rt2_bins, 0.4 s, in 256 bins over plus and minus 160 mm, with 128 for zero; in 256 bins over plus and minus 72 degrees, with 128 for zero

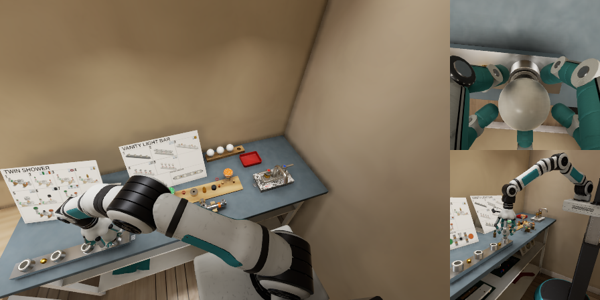R 416 573 99, -1 0 -100, -74 -67 1, 60, tips 0 -38 146, 36 -12 147, 22 30 146, -22 30 146, -36 -12 147. Base. Camera 19 167 910, 66 -21 -72, -30 -95 0

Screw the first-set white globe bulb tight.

0 128 129 127 129 128 127 166 128 131 128 125 129 128 127 126 129 130 125 129 131 129 128 128 128 128
